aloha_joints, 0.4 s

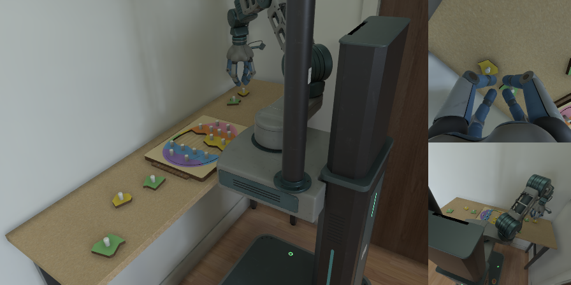R joints 91 -59 37 85 -1 58 -124, 439 -397 880, 0 1 -100, -6 100 1, 24, tips 0 -22 157, 21 0 157, 0 21 158, -22 0 158. Torso joints 567. Base. Camera -339 800 1454, 53 -67 -52, -81 -58 -8
[1.588, -1.038, 0.648, 1.490, -0.013, 1.011, -2.172, 0.15, 0.000, -0.022, 0.157, 0.021, 0.000, 0.157, 0.000, 0.021, 0.158, -0.022, 0.000, 0.158, 0.567, 0.000, 0.000, 0.000]

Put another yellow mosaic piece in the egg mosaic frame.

[1.547, -0.947, 0.763, 1.364, 0.004, 1.018, -2.466, 0.15, 0.000, -0.022, 0.157, 0.022, 0.000, 0.157, 0.000, 0.022, 0.158, -0.022, 0.000, 0.158, 0.567, 0.000, 0.000, 0.000]
